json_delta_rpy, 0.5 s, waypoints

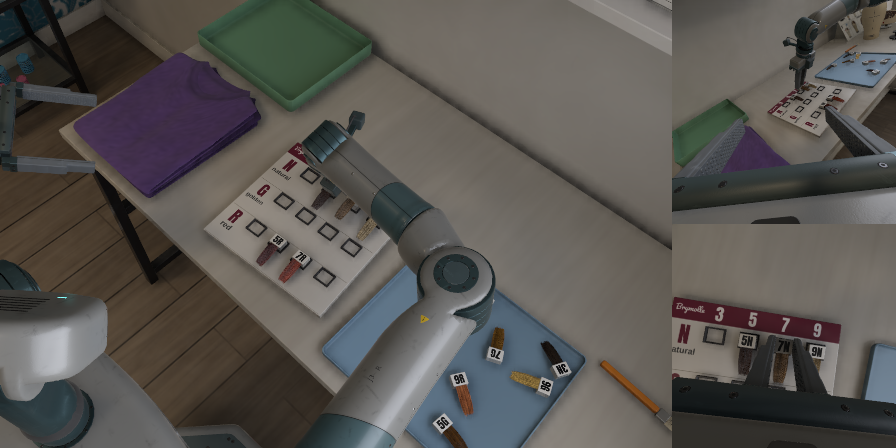R 698 108 58, 37 3 -93, 6 -100 0, 27. L 371 458 258, 74 -58 -34, -65 -75 -14, 128. Base. Camera 100 -334 1103, 42 34 -84, 66 -75 2

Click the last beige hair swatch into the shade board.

{"right": {"position": {"x": -0.9, "y": 1.6, "z": -9.8}, "rotation": {"roll": 0.0, "pitch": -0.1, "yaw": -0.5}, "grip": 0.13}, "left": {"position": {"x": -0.1, "y": -0.7, "z": 0.3}, "rotation": {"roll": 0.1, "pitch": -0.1, "yaw": 0.0}}}
